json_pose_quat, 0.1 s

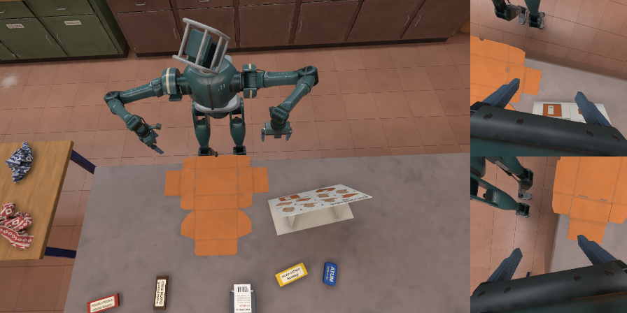R 353 -295 185, 2 25 -97, 92 37 11, 110. L 397 324 277, 0 0 -100, 0 100 0, 110. Base. Camera 1012 161 1414, -42 -3 -91, 2 100 -4
{"right": {"position": [0.353, -0.295, 0.185], "rotation": [0.064, -0.552, -0.824, -0.111], "gripper": 0.110}, "left": {"position": [0.397, 0.324, 0.277], "rotation": [0.000, 0.001, -1.000, 0.001], "gripper": 0.110}, "base": [0.000, 0.000, 0.000]}

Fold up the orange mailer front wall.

{"right": {"position": [0.372, -0.271, 0.181], "rotation": [0.075, -0.648, -0.751, -0.100]}, "left": {"position": [0.397, 0.325, 0.277]}}
